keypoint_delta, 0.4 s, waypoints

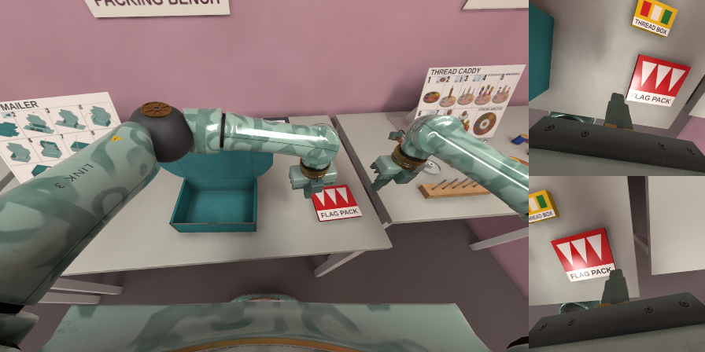R 348 460 304, -8 100 0, 99 8 13, 0. L 131 460 278, 8 100 1, 99 -9 12, 0. Base. Head 0 53. Camera 1375, 0 80 60, 100 0 0

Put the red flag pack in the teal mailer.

R497499498497501501506501502 L497499499506500501497501500 B506483500
